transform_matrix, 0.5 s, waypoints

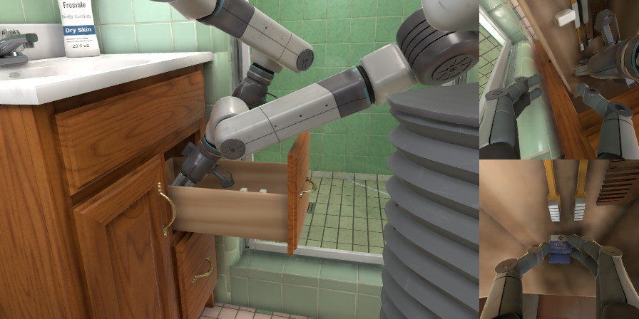R 725 240 312, 44 42 -79, -74 67 -6, 27, tips 0 -22 144, 12 21 146, -12 24 146. L 744 100 425, 18 43 -89, -42 85 32, 55, tips 0 36 145, 12 -35 146, -12 -35 146. Camera -92 411 671, 88 -35 -32, -38 -92 -4
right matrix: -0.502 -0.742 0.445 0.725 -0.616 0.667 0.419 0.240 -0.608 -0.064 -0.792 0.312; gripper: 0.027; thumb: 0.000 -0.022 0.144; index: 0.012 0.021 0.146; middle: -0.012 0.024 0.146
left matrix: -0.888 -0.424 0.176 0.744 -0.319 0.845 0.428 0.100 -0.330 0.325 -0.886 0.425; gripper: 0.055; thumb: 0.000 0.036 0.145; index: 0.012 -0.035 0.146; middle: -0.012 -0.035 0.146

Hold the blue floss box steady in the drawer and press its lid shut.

right matrix: -0.645 -0.599 0.475 0.716 -0.525 0.798 0.294 0.218 -0.555 -0.060 -0.829 0.320; gripper: 0.012; thumb: 0.000 -0.005 0.138; index: 0.012 0.007 0.141; middle: -0.012 0.007 0.141
left matrix: -0.909 -0.373 0.186 0.742 -0.272 0.869 0.412 0.105 -0.316 0.324 -0.892 0.411; index: 0.012 -0.036 0.146; middle: -0.012 -0.036 0.146
